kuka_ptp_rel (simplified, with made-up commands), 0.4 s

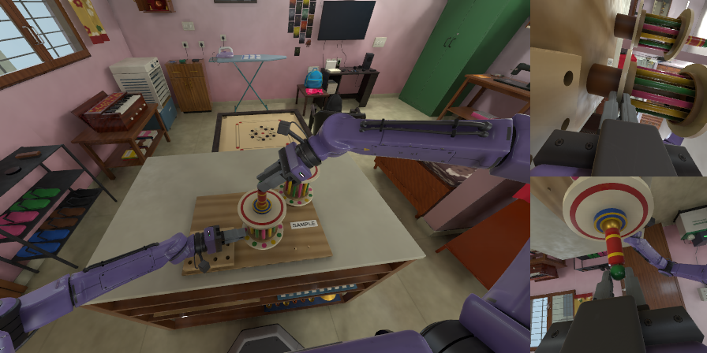R joints 148 46 41 116 -1 -47 130, 452 -53 322, 6 76 -64, -100 8 0, 22. L joints 56 56 87 107 10 -31 -29, 443 26 80, 16 -98 -13, 2 -13 99, 9. Torso joints 782. Base. Camera 131 -11 661, 71 -10 -70, -14 -99 0

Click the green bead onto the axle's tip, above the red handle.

R: PTP_REL {A1 -1.13, A2 0.01, A3 -0.44, A4 0.23, A5 -0.46, A6 1.12, A7 -1.38}
R: GRIP(0.0)
L: PTP_REL {A1 0.10, A2 -0.18, A3 -0.05, A4 -0.27, A5 0.02, A6 -0.10, A7 0.18}
L: GRIP(6.0)
